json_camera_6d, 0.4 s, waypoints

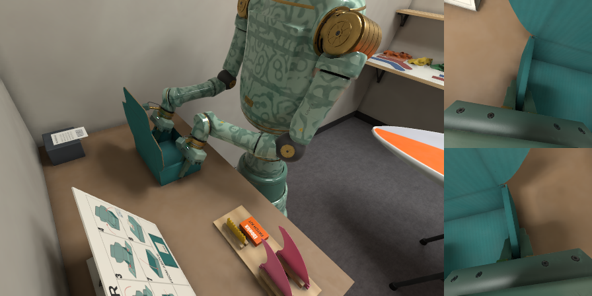R -298 -31 994, -48 83 28, -59 -54 60, 9. L -154 90 852, -47 83 29, -60 -54 59, 9. Base. Camera 1422, 8 -78 -62
{"right": {"position": [-0.298, -0.031, 0.994], "rotation": [-0.648, -0.121, -0.752, -0.592, -0.541, 0.597], "gripper": 0.009}, "left": {"position": [-0.154, 0.090, 0.852], "rotation": [-0.646, -0.105, -0.756, -0.599, -0.543, 0.588], "gripper": 0.009}, "base": [0.000, 0.000, 0.000]}

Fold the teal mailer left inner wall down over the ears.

{"right": {"position": [-0.299, -0.031, 0.995], "rotation": [-0.647, -0.121, -0.753, -0.590, -0.545, 0.595], "gripper": 0.004}, "left": {"position": [-0.157, 0.096, 0.855], "rotation": [-0.613, -0.156, -0.775, -0.602, -0.543, 0.585], "gripper": 0.024}, "base": [0.000, 0.000, 0.000]}
